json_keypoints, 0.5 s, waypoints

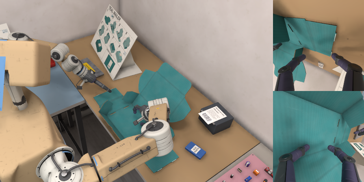R 504 -17 36, 6 59 -81, -2 81 59, 50, tips 0 -33 145, 0 34 147. L 482 240 55, 55 -44 -71, 14 89 -44, 73, tips 0 45 145, 0 -44 147. Base. Camera -59 -659 1019, 47 56 -68, 78 -62 3
{"right": {"points": [496.8, -87.2, 132.8, 504.4, -45.2, 15.3, 503.2, 11.7, 56.6], "thumb": [0.0, -32.8, 145.3], "index": [0.0, 34.1, 146.7]}, "left": {"points": [415.8, 292.4, 139.7, 488.9, 281.1, 34.5, 475.8, 198.8, 75.1], "thumb": [0.0, 45.1, 145.5], "index": [0.0, -44.1, 146.5]}, "base": [0.0, 0.0, 0.000]}

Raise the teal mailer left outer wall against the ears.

{"right": {"points": [495.1, -89.0, 123.7, 501.8, -55.2, 0.1, 500.9, 18.3, 53.6], "thumb": [0.0, -53.9, 146.3], "index": [0.0, 34.4, 146.5]}, "left": {"points": [414.9, 288.0, 140.0, 487.5, 282.6, 33.9, 481.9, 199.3, 75.1], "thumb": [0.0, 46.1, 145.5], "index": [0.0, -44.3, 146.5]}, "base": [-0.1, 0.0, 0.000]}
